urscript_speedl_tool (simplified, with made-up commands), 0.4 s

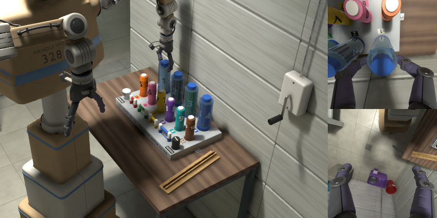R -201 904 1106, 0 100 0, 61 0 80, 126, tips 0 -74 146, 0 74 147. L 52 1220 1923, 0 100 0, -52 0 85, 56, tips 0 36 146, 0 -36 146. Base. Camera 1410, 2 61 79, 100 -4 0

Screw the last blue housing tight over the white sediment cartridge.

right: speedl(in_tool([0.000, 0.000, 0.000, 0.00, 0.00, 0.00]), a=5)
right: rq_move(0)
right: set_thumb([0.000, 0.000, 0.000])
right: set_index([0.000, 0.000, 0.000])
left: speedl(in_tool([0.000, -0.001, 0.001, -0.01, 0.00, 2.09]), a=5)
left: rq_move(172)
left: set_thumb([0.000, 0.006, 0.003])
left: set_index([0.000, -0.007, 0.004])
set_base([0.000, 0.000, 0.000])
